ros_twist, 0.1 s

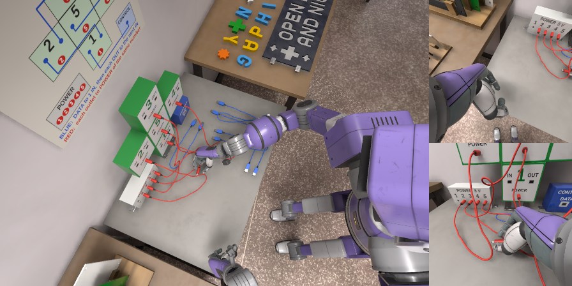R 528 -265 32, 33 47 -82, 82 -57 0, 8, tips 15 30 124, 16 63 126, 6 43 74, -10 40 66. L 448 50 125, -34 -52 -78, -84 -20 50, 12, tips 17 -28 107, 17 -66 108, 6 -44 74, -10 -40 66. Base. Camera 479 26 1094, -2 -36 -93, -100 8 -1

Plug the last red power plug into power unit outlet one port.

right_twist: {linear: {x: 0.000, y: 0.009, z: -0.037}, angular: {x: 0.00, y: 0.00, z: 0.00}}
right_gripper: {position: 0.008}
right_thumb: {thumb_x: 0.000, thumb_y: 0.000, thumb_z: 0.000}
right_index: {index_x: 0.000, index_y: 0.000, index_z: 0.000}
right_middle: {middle_x: 0.000, middle_y: 0.000, middle_z: 0.000}
right_ring: {ring_x: 0.000, ring_y: 0.000, ring_z: 0.000}
left_twist: {linear: {x: 0.000, y: 0.000, z: 0.000}, angular: {x: 0.00, y: 0.00, z: 0.00}}
left_gripper: {position: 0.012}
left_thumb: {thumb_x: 0.000, thumb_y: 0.000, thumb_z: 0.000}
left_index: {index_x: 0.000, index_y: 0.000, index_z: 0.000}
left_middle: {middle_x: 0.000, middle_y: 0.000, middle_z: 0.000}
left_ring: {ring_x: 0.000, ring_y: 0.000, ring_z: 0.000}
cmd_vel: {linear: {x: 0.000, y: 0.000}, angular: {z: 0.00}}
